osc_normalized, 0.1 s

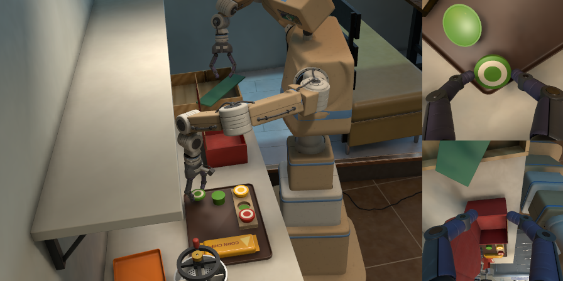R 362 -282 1040, 0 35 -94, -100 1 0, 42, tips 0 -30 146, 0 29 146. L 449 331 877, 1 0 -100, 46 89 0, 53, tips 0 35 146, 0 -34 147. Base. Camera 206 1691 2049, 10 -82 -57, -99 -6 -9

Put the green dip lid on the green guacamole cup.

[0.000, 0.000, 0.000, 0.000, 0.000, 0.000, 0.32, 0.000, 0.000, 0.000, 0.000, 0.000, 0.000, -0.085, -0.015, 0.012, 0.001, -0.002, -0.134, 0.40, 0.000, 0.000, 0.000, 0.000, 0.000, 0.000, 0.000, 0.000, 0.000]
